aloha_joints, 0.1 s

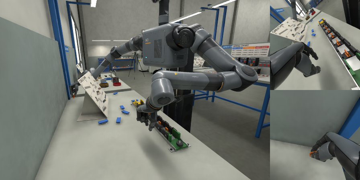R joints 35 76 -82 57 12 20 118, 589 -550 62, 17 40 -90, 93 -37 2, 0, tips 16 40 124, 24 54 125, 6 44 65, -13 42 58. L joints -17 50 -3 126 83 -79 -68, 348 254 86, 0 -4 -100, 0 100 -4, 12, tips 17 -26 123, 25 -66 125, 6 -44 75, -13 -40 67. Torso joints 789. Base. Camera 657 702 410, -47 -84 -27, -87 49 -3
[-0.299, 0.875, -0.057, 2.205, 1.450, -1.385, -1.183, 0.13, 0.017, -0.026, 0.123, 0.025, -0.066, 0.125, 0.006, -0.044, 0.075, -0.013, -0.040, 0.067, 0.608, 1.323, -1.435, 0.999, 0.209, 0.346, 2.064, 0.00, 0.016, 0.040, 0.124, 0.024, 0.054, 0.125, 0.006, 0.044, 0.065, -0.013, 0.042, 0.058, 0.789, 0.000, 0.000, 0.000]

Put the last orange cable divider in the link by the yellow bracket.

[-0.299, 0.875, -0.057, 2.205, 1.450, -1.385, -1.183, 0.13, 0.017, -0.026, 0.123, 0.025, -0.066, 0.125, 0.006, -0.043, 0.075, -0.013, -0.040, 0.066, 0.614, 1.330, -1.439, 1.005, 0.206, 0.349, 2.072, 0.00, 0.018, 0.048, 0.122, 0.023, 0.045, 0.122, 0.006, 0.044, 0.065, -0.013, 0.042, 0.058, 0.789, 0.000, 0.000, 0.000]
